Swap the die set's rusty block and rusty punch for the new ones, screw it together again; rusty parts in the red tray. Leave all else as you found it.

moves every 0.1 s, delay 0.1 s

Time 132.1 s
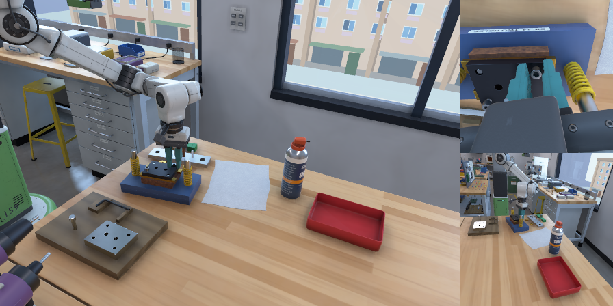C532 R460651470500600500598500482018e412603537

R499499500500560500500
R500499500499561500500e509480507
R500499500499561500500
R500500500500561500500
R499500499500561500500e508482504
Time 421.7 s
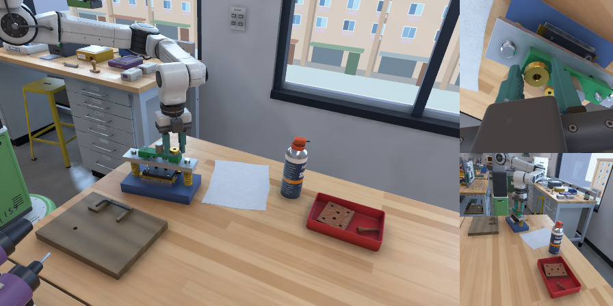C532 R463634464500600500414500449036e428568538

R500500499501439500500e498509500
R500500500501439500500
R499500500500439500500e498509499
R499500500500438500500
R500499500500439500500e498509499
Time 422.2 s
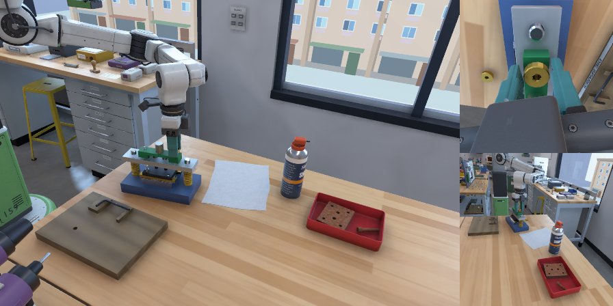C532 R462634463500600500506500400036e427573538

R500500500500439500500
R500500500500439500500e497511499
R500500500500439500487
R500499500500439500500e497512497
R499500500500443500500
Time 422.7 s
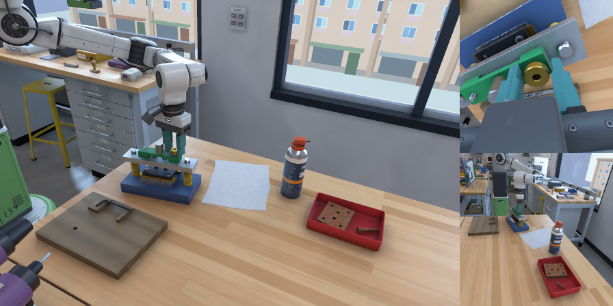C532 R463634463500600500592500461036e426579537

R499500500500463500500
R500500500
hold
R500499500500500500500
R500499500500500500493
R500499500500500500504
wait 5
R500498500
hold
hold
R500498500500525500500e503490501
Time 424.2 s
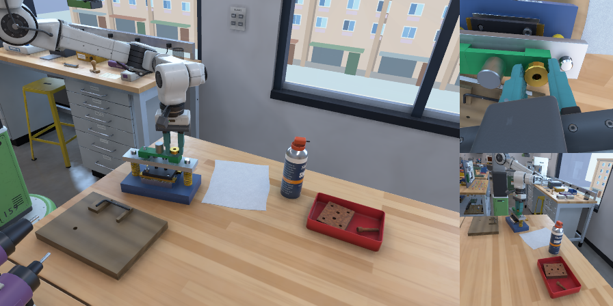C532 R462634463500600500600500503029e424583537

R500498500500550500500
R500498500500561500500e505484502
R500498500500561500500
R500498500500562500500e504486502
R500498500500562500500
